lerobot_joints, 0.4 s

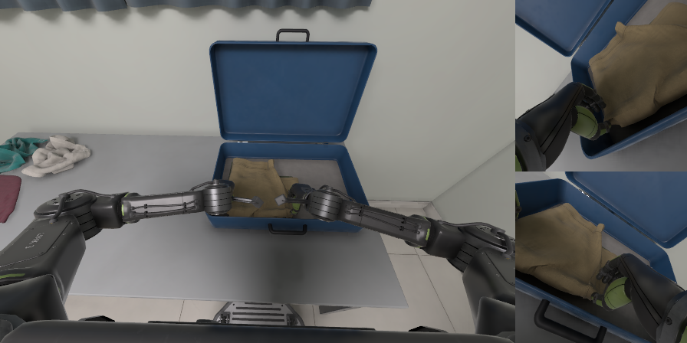R joints 46 44 -76 119 20 -71 80, 433 -109 840, 0 15 -99, 100 0 0, 27, tips 15 26 125, 21 68 125, 4 68 125, -13 69 122, -28 71 109. L joints 55 36 -86 115 20 -88 78, 440 121 839, -1 16 -99, -100 0 1, 27, tips 15 -26 124, 21 -68 125, 4 -68 125, -13 -69 122, -28 -70 109. Torso joints 458. Base. Head 1 50. Camera 100 2 1422, 64 2 -77, 3 -100 0
{"right_j1.pos": 45.8, "right_j2.pos": 43.7, "right_j3.pos": -76.4, "right_j4.pos": 118.5, "right_j5.pos": 19.5, "right_j6.pos": -71.2, "right_j7.pos": 80.4, "right_grip.pos": 29, "right_thumb_x.pos": 14.9, "right_thumb_y.pos": 25.8, "right_thumb_z.pos": 124.7, "right_index_x.pos": 21.1, "right_index_y.pos": 67.9, "right_index_z.pos": 125.1, "right_middle_x.pos": 3.7, "right_middle_y.pos": 68.4, "right_middle_z.pos": 125.5, "right_ring_x.pos": -12.7, "right_ring_y.pos": 68.8, "right_ring_z.pos": 121.9, "right_little_x.pos": -27.6, "right_little_y.pos": 70.7, "right_little_z.pos": 109.4, "left_j1.pos": 55.4, "left_j2.pos": 35.6, "left_j3.pos": -86.3, "left_j4.pos": 114.6, "left_j5.pos": 19.9, "left_j6.pos": -88.2, "left_j7.pos": 77.5, "left_grip.pos": 29, "left_thumb_x.pos": 15.3, "left_thumb_y.pos": -25.8, "left_thumb_z.pos": 124.1, "left_index_x.pos": 21.5, "left_index_y.pos": -68.1, "left_index_z.pos": 125.0, "left_middle_x.pos": 3.9, "left_middle_y.pos": -68.4, "left_middle_z.pos": 125.2, "left_ring_x.pos": -12.6, "left_ring_y.pos": -69.0, "left_ring_z.pos": 121.8, "left_little_x.pos": -27.8, "left_little_y.pos": -70.4, "left_little_z.pos": 109.4, "t1.pos": 457.5, "forward.pos": 0.0, "left.pos": 0.0, "turn_left.pos": 0.0, "pan.pos": 1.5, "tilt.pos": 49.9}

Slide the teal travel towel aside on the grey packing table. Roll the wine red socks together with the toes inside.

{"right_j1.pos": 49.0, "right_j2.pos": 45.7, "right_j3.pos": -73.6, "right_j4.pos": 123.2, "right_j5.pos": 25.0, "right_j6.pos": -75.5, "right_j7.pos": 78.8, "right_grip.pos": 28, "right_thumb_x.pos": 15.0, "right_thumb_y.pos": 25.7, "right_thumb_z.pos": 124.7, "right_index_x.pos": 21.1, "right_index_y.pos": 67.4, "right_index_z.pos": 125.1, "right_middle_x.pos": 3.8, "right_middle_y.pos": 67.6, "right_middle_z.pos": 125.4, "right_ring_x.pos": -12.7, "right_ring_y.pos": 68.9, "right_ring_z.pos": 121.9, "right_little_x.pos": -27.5, "right_little_y.pos": 70.2, "right_little_z.pos": 109.4, "left_j1.pos": 58.1, "left_j2.pos": 36.5, "left_j3.pos": -83.3, "left_j4.pos": 118.6, "left_j5.pos": 24.1, "left_j6.pos": -92.3, "left_j7.pos": 75.9, "left_grip.pos": 29, "left_thumb_x.pos": 15.5, "left_thumb_y.pos": -25.7, "left_thumb_z.pos": 124.2, "left_index_x.pos": 21.4, "left_index_y.pos": -67.4, "left_index_z.pos": 124.9, "left_middle_x.pos": 4.0, "left_middle_y.pos": -67.7, "left_middle_z.pos": 125.1, "left_ring_x.pos": -12.6, "left_ring_y.pos": -68.3, "left_ring_z.pos": 121.8, "left_little_x.pos": -27.8, "left_little_y.pos": -70.0, "left_little_z.pos": 109.4, "t1.pos": 457.6, "forward.pos": -0.1, "left.pos": 0.2, "turn_left.pos": 0.0, "pan.pos": 1.5, "tilt.pos": 50.0}
